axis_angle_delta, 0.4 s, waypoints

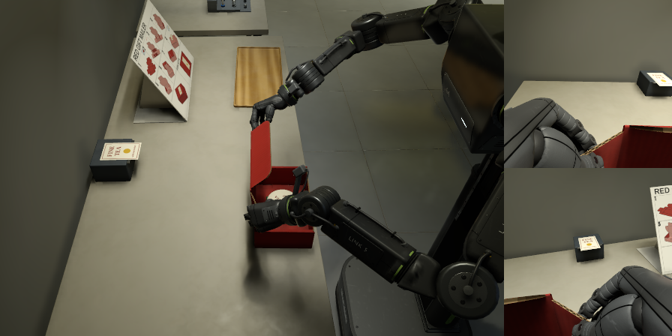R 570 -136 197, 24 65 -72, 90 -42 -7, 0, tips 13 34 104, 18 44 105, 1 43 104, -10 42 102, -23 40 91. L 576 139 196, 16 -65 -74, -95 -30 6, 0, tips 14 -34 104, 17 -44 105, 4 -43 104, -10 -42 103, -23 -41 92. Base. Camera 590 774 991, 0 -70 -72, -100 0 1

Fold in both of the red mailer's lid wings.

right position: -0.8 0.5 0.0; rotation: 0.35 0.02 -0.94 14.8; thumb: 0.6 4.1 -2.8; index: -0.3 -2.3 -1.4; middle: 0.3 -1.0 -0.6; ring: 0.0 -0.5 -0.3; little: 0.0 -0.1 0.0
left position: -1.0 -0.7 0.0; rotation: -0.31 0.06 0.95 17.9; gripper: 0.1; thumb: 0.5 -3.7 -2.6; index: -0.1 2.2 -1.3; middle: 0.1 1.0 -0.6; ring: 0.1 0.6 -0.3; little: 0.0 0.1 0.0
